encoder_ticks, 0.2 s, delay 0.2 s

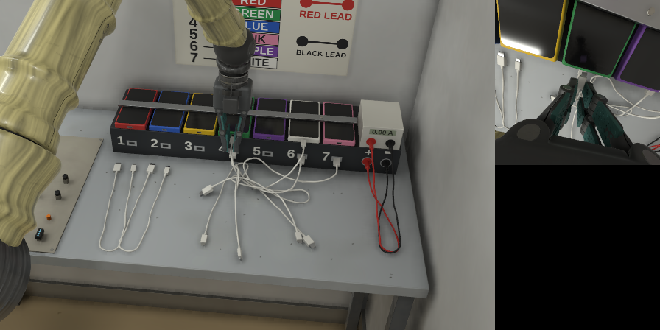R joints 122 -3 -4 86 4 -42 -20, 816 -236 98, -11 -3 -99, 28 -96 0, 11. Torso joints 723. Base. Camera -232 -666 974, 72 27 -64, 37 -93 3
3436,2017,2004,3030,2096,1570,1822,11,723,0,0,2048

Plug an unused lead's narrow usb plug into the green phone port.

3428,2015,2004,3008,2096,1554,1826,0,723,0,0,2048
